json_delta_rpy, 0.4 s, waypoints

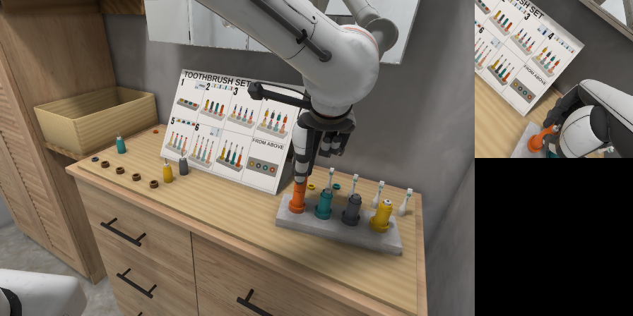R 436 -486 142, 4 4 -100, 97 -22 3, 11, tips 22 49 177, 34 79 179, 9 85 177, -15 61 80, -32 59 73. Camera -77 -392 455, 87 9 -49, 11 -99 2

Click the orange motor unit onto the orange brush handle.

{"arm": {"position": {"x": -1.1, "y": 1.2, "z": -14.8}, "rotation": {"roll": 0.2, "pitch": 0.2, "yaw": 0.0}, "grip": 0.00, "thumb": {"thumb_x": 3.5, "thumb_y": 28.3, "thumb_z": -10.5}, "index": {"index_x": -3.8, "index_y": -16.0, "index_z": -6.0}, "middle": {"middle_x": -0.6, "middle_y": -12.7, "middle_z": -5.6}, "ring": {"ring_x": -0.2, "ring_y": 0.4, "ring_z": -0.5}, "little": {"little_x": 0.6, "little_y": 0.0, "little_z": 0.4}}}
